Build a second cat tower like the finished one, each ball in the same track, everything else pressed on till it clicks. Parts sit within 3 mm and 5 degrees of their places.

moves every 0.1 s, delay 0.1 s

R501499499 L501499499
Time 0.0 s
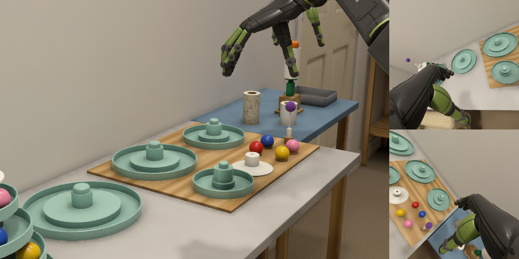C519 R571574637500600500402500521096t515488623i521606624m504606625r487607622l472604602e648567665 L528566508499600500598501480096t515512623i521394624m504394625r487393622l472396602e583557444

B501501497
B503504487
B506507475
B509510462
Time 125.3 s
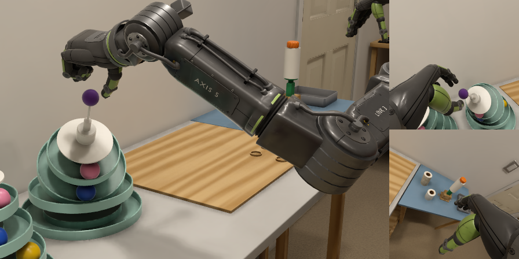C519 R625574664500600500437500578096t515488623i521606624m504606625r487607622l472604602e703568639 L455568488479582554579547460042t515482625i524425626m506425626r490460566l478461559e545577430

hold
hold
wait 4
L499502504
L498505507
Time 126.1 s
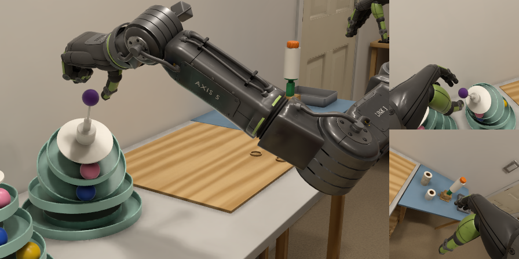C519 R625574664500600500437500578096t515488623i521606624m504606625r487607622l472604602e703568639 L455568488479582554579547460042t515482625i524425626m506425626r490460566l478461559e545578429

L498508509
L497510510t500493500i500506500m500506500
L497510509
L498508508i500507500m500506500
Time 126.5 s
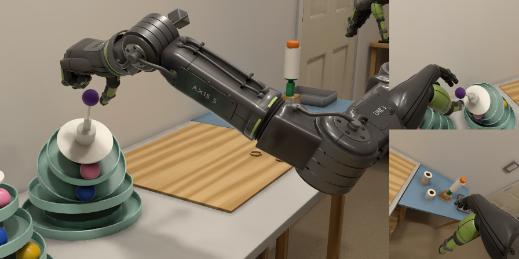C519 R625574664500600500437500578096t515488623i521606624m504606625r487607622l472604602e703568639 L454572492479582554579547460040t515480625i524426626m506426626r490460566l478461559e545578430

L499504505t500495500i500507500m500506500
L500502503t500495500i500507500m500506500
Li500507500m500506500
L500500501t500497499i499503499m500502499
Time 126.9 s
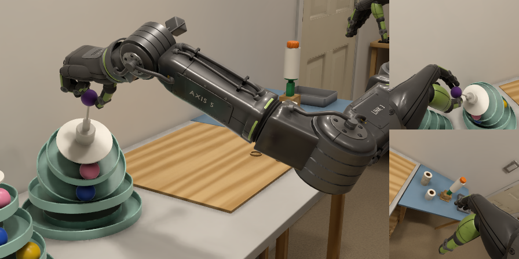C519 R625574664500600500437500578096t515488623i521606624m504606625r487607622l472604602e703568639 L453575494479582554578547460025t515474625i524435626m506433626r490460566l478461559e545578430

Lt501490497i499505498m500504498r500500498l501500499
Lt501484495i498507497m500506496r500500497l501500497
Lt501482495i499508497m500507497
Lm500508497r500500497
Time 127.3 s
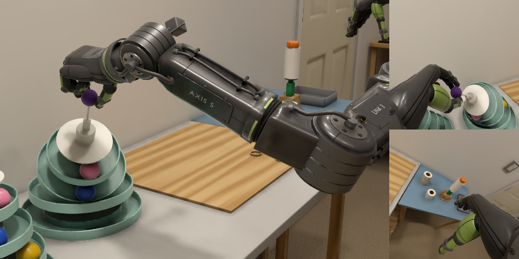C519 R625574664500600500437500578096t515488623i521606624m504606625r487607622l472604602e703568639 L453575494479582554578547460023t515473624i524436626m506434625r490460565l479461558e545578430

Lt501484496i499509498r500500497l501500498
Ll501500498
Lr500500497l500500498
L500498503499500499500l500500498
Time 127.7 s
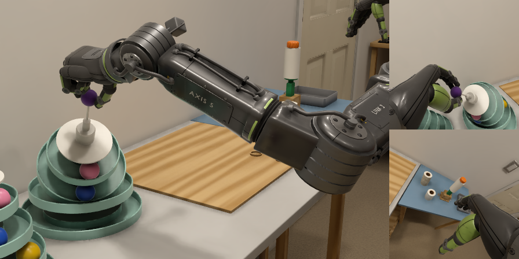C519 R625574664500600500437500578096t515488623i521606624m504606625r487607622l472604602e703568639 L453575494479582554579547460023t515473624i525436626m507434625r490460561l479461555e545578430

L499496505498500499500
L498494508496500499500r500499497l500499498
L497492511494500498500
L496490514493500497500
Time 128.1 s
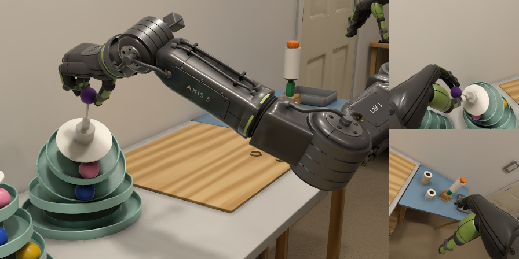C519 R625574664500600500437500578096t515488623i521606624m504606625r487607622l472604602e703568639 L452574495480584551579544458023t515473624i525437626m507434625r490460559l479460553e542576431

L494489517492500497500t502484496r500499499l500499499
L493489519491500497500
L493489520490500496500
L493490521490500496500r499499499l500499499
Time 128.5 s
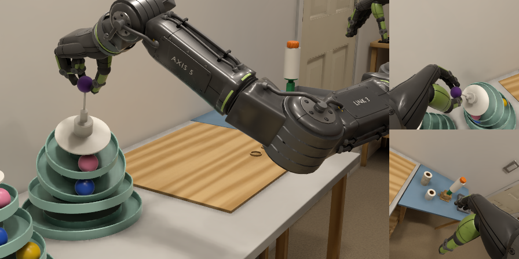C519 R625574664500600500437500578096t515488623i521606624m504606625r487607622l472604602e703568639 L450570502484590541581535453023t515473624i525437626m507434625r490459557l478459552e534573439

L492491521489500496500
L492492522489500496500
L492493522490500497500
L492494521490500497500
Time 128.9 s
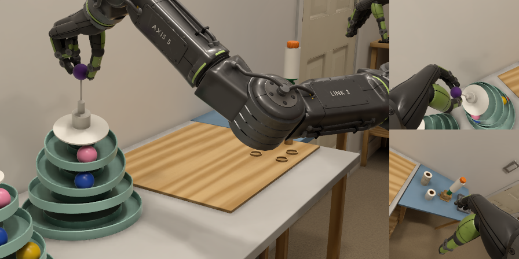C519 R625574664500600500437500578096t515488623i521606624m504606625r487607622l472604602e703568639 L446566510490596526583522449023t515473624i525437626m507434625r490458556l478458551e523569452

L492495520490500497500
L493495519491500497500
L493494517492500497500
L494494517493500498500
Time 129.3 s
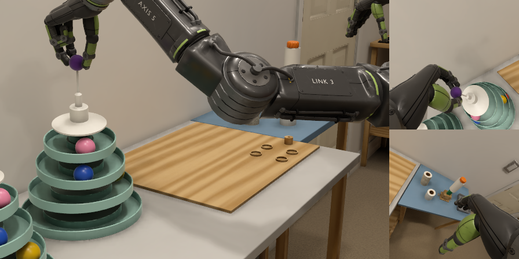C519 R625574664500600500437500578096t515488623i521606624m504606625r487607622l472604602e703568639 L443563518495599513584511446023t515473624i525437626m507434625r490458556l478458551e516564467

L495494516494500498500t503483495i498508497r500499500
L495494514496500499500
L496495512497500499500
L498496510497500499500
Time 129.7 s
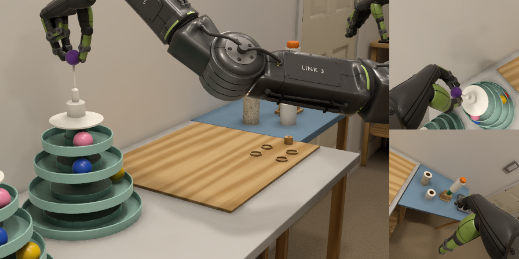C519 R625574664500600500437500578096t515488623i521606624m504606625r487607622l472604602e703568639 L440562525499600503584503446023t516473624i524436626m507434625r490457556l478458551e514558479

L499496508
L500496505499500501500
hold
L501498500
